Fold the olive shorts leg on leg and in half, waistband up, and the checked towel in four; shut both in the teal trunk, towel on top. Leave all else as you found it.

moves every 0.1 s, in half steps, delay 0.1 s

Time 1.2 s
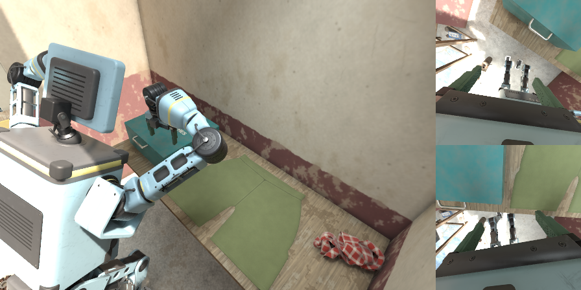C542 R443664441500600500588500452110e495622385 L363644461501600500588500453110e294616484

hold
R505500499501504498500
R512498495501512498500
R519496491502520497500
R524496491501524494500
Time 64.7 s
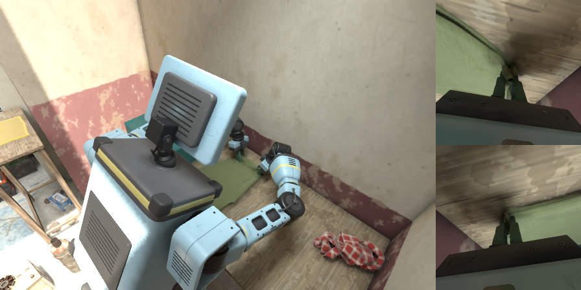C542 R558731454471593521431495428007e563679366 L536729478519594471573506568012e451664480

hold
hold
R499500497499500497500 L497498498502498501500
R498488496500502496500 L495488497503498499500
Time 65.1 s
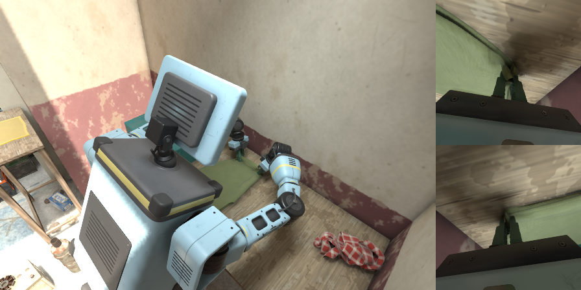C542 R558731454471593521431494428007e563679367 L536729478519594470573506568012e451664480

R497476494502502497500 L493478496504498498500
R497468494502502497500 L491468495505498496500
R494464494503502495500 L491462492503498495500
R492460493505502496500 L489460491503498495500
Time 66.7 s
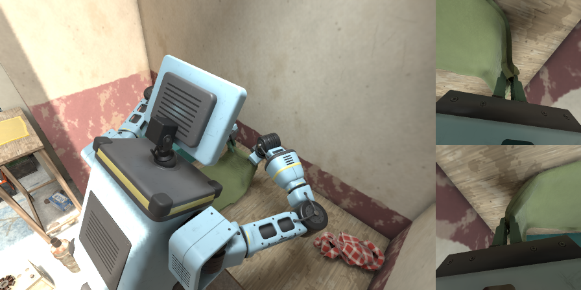C542 R545701442489592537425517436007e574668350 L523699465536592488566483573011e428642488

hold
hold
hold
B497500500
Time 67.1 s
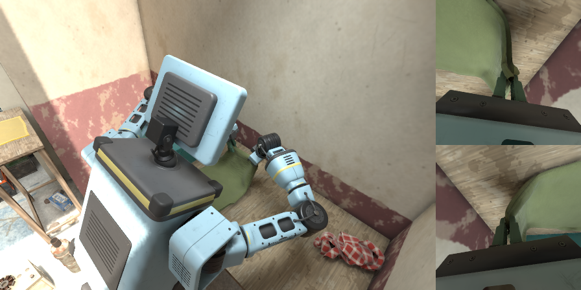C542 R546701442489592536425517435007e574668350 L523699465536592488566483573011e428642488

B488500501
B475500501
B462501500
B451501499
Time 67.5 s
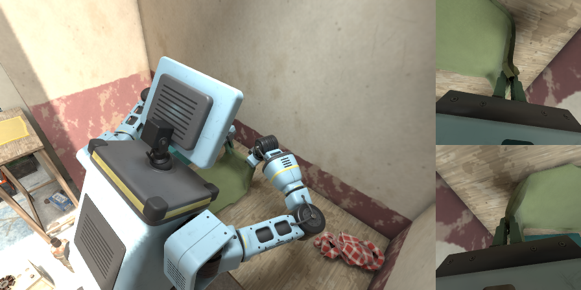C542 R543702439489593536426516435007e570668347 L520700463536592488566484573011e424642485

B443502500
B439502500
B438501500
B441501500
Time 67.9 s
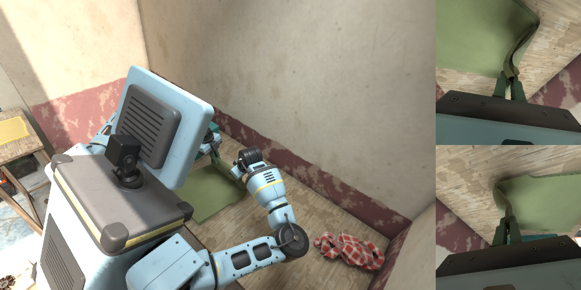C542 R522701419489592536426517435007e553668330 L499699443536592488566484573011e407642468

B446501500
B453501500
B463501500
B476501500
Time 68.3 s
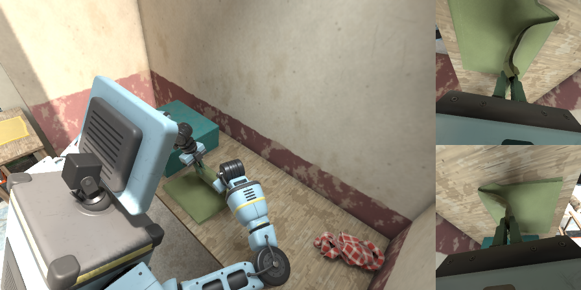C542 R506701403489592537426517435007e536668313 L483699427537592488566483573011e390642451

B490501500
hold
hold
hold
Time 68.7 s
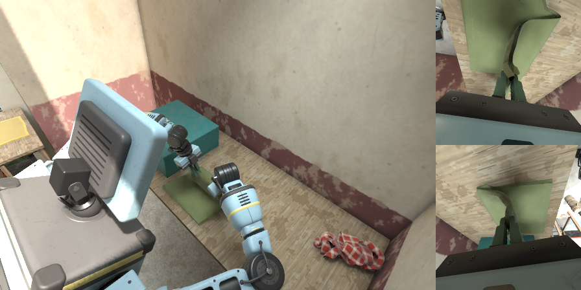C542 R503701401489592536425517435007e531668309 L480699424536592488566484573011e385642447

hold
hold
L500500500
hold
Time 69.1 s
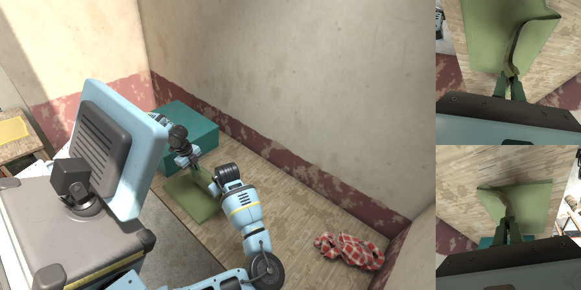C542 R503701401489592536426517435007e531668309 L480699424536592488566483573011e386642447

hold
R490514489505502496500 L490514489506498494500
R483530478509506489500 L482530480511494490500
R479540473512506488500 L475538476512494488500
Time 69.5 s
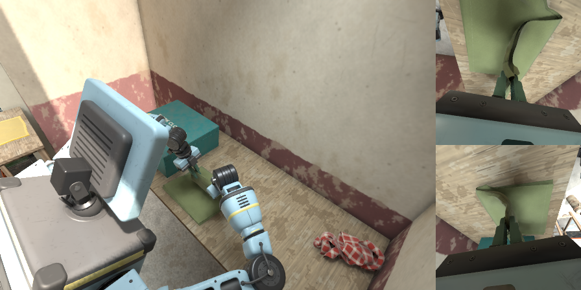C542 R502704399492592539425520437007e531669308 L479701423539592491565480573011e385642447

R479536476512506488500 L478536475510496487500
R484528484508504491500e501512487 L486530473507498492500e488564512
R489518491506502494500e502510489 L490518485505498496500e486620515
R494516494505502496500 L493514500503496495500e487614506
